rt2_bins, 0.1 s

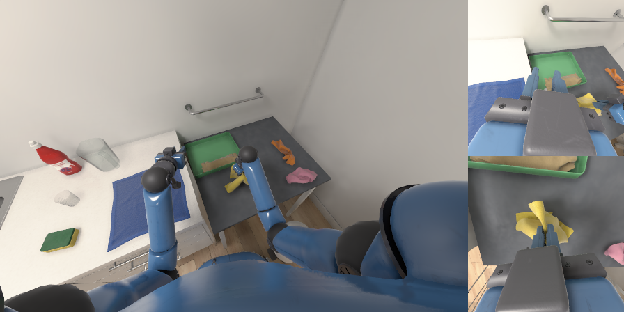R 533 -127 910, 27 3 -96, 47 -88 10, 9. L 560 142 1107, 88 -12 -47, -14 -99 0, 30. Base. Head -10 52. Camera 104 -13 1611, 60 -11 -79, -17 -98 0

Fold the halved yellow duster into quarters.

0 132 129 133 125 123 141 238 128 128 128 128 128 128 174 128 128 128 128 128
